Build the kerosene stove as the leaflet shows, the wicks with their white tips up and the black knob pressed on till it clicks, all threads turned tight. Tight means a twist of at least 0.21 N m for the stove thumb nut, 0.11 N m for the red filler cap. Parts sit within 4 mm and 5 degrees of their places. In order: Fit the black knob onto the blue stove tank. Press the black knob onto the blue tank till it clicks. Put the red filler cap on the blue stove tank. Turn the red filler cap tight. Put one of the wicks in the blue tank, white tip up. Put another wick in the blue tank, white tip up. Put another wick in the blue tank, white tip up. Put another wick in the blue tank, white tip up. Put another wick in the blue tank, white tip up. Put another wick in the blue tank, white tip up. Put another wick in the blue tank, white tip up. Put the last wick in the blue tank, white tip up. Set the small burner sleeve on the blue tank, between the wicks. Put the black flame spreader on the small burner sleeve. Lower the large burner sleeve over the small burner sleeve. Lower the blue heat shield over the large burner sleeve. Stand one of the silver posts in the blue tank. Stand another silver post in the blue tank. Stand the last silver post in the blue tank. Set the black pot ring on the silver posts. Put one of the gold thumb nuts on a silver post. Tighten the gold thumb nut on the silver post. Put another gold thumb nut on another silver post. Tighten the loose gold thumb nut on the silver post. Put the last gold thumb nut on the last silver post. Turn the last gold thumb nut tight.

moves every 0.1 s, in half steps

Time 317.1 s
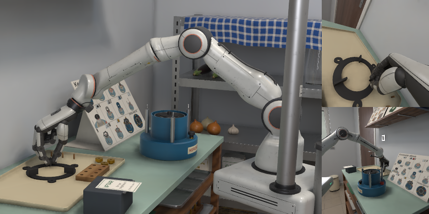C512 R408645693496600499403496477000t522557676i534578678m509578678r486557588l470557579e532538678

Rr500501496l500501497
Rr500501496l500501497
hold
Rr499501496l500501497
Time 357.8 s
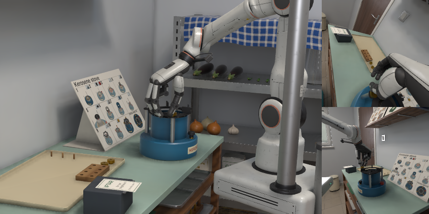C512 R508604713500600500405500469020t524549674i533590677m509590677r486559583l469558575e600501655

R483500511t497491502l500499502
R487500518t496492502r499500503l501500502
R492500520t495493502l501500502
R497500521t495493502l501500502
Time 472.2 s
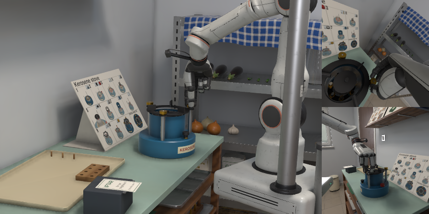C512 R533604756499600500511500599016t519545676i534583677m508582676r485561580l469559572e602501653

R501502502498550496500
R501502502499552498500
R502502504499552498500
R502502504496552497500
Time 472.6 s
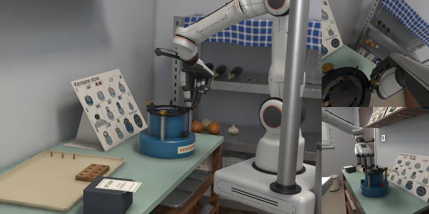C512 R533604756499600501547500588016t518545676i534582677m508582676r486561580l469559572e595502660

R501502502496552497500t509523493i497490497m500493497
R501502502499552498500
R501500502499552498500
R501500502497552499500
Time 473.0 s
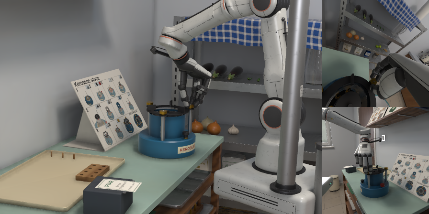C512 R533604756500600501577500563016t517545676i534582678m508583677r486561580l469559572e585504668

R501502502497550499500
R501502502497532499500t512523493m500490496
R501502502497512499500
Rt515523493m500489495
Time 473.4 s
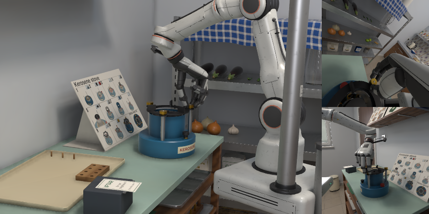C512 R533604757500600501590500544016t516545676i534582677m508584677r486561580l469559572e579506673

hold
Rt512519495i498492497m500491496
R501500502t504507499i499497499m500497499
Rt499500500i500501500m500501500
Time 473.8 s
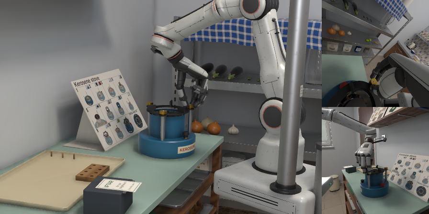C512 R533604757500600500590499544017t516545676i534582677m509584677r486561580l469559572e579506673

Rt500499500m500501500
R502500499498502501500t501499500i500502500m500502500
Rt502498500i500503500m500502500
Rt502496500i500507500m500505500r500499501l500499501
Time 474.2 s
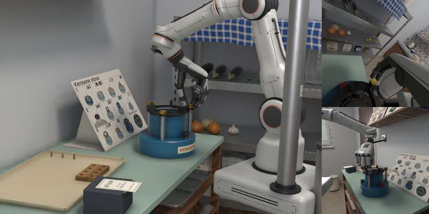C512 R533604757500600500590500543022t515542676i534584678m509587677r486561580l469559572e579506674

Rt504494500i500509500m500507500r500496504l501497504
Rt504496500r500497509l501497508
Rt504499500r500500507l500499506
Rr500500504l501500503
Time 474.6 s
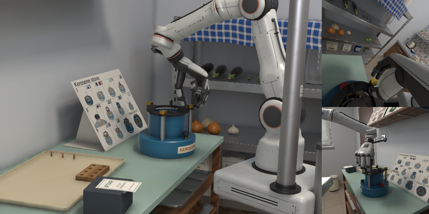C512 R533604757500600500590500543035t520537676i534593678m509594677r486558587l469556579e579506674

Rt502501500r500500503l501500502
Rt501501500i500501500r500500503l501500502
Rr500500503l500500502
Rr500500503l500500503
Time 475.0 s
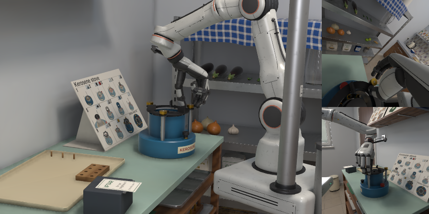C512 R533604757500600500590500543034t521539676i534594678m509594678r486558591l469556582e579506674

hold
Rr500499502
R502490499t500494500i500506500m500506500l501499501
R502476499t500489500i500511500m500512500
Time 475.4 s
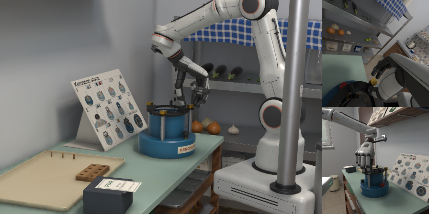C512 R533603757500600500590500543041t521536676i534598678m509597677r486557594l470555585e579506674

R505460493t500488500i500512500m500512500
R512448483
R522438471
R531432458
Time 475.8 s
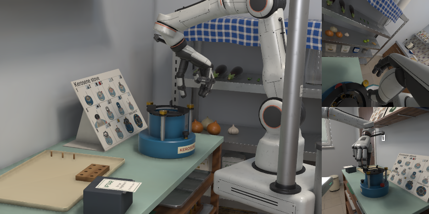C512 R536591752500600500590500543060t521526676i534607678m509607678r486557594l470555585e584504669

R537428448
R539430445
R538438446
R532448453
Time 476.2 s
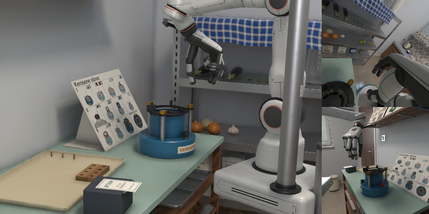C512 R544576741499600501590500543060t521526676i534607678m509607678r486557594l470555585e596502658

R527468464
R518490478
R510502488
R504504496
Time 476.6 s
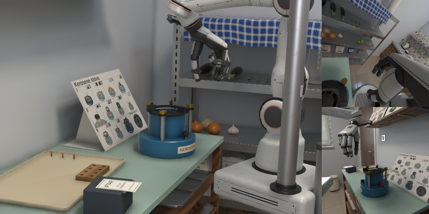C512 R547574736500600500590500543060t521526676i534607678m509607678r486557594l470555585e601501654

hold
hold
hold
hold
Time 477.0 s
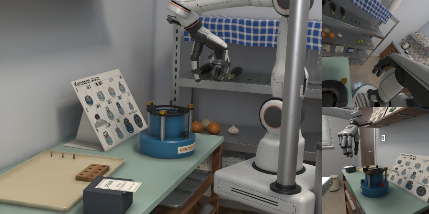C512 R547574736500600500590500543060t521526676i534607678m509607678r486557594l470555585e601501654

hold
hold
hold
hold
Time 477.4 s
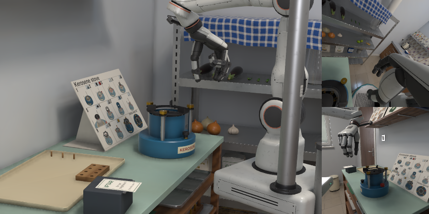C512 R547574736500600500590500543060t521526676i534607678m509607678r486557594l470555585e601501654

hold
hold
hold
hold
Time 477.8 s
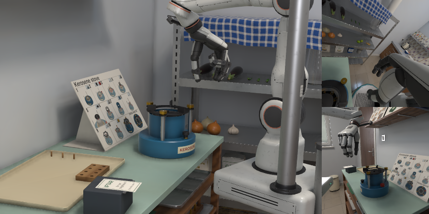C512 R547574736500600500590500543060t521526676i534607678m509607678r486557594l470555585e601501654

done
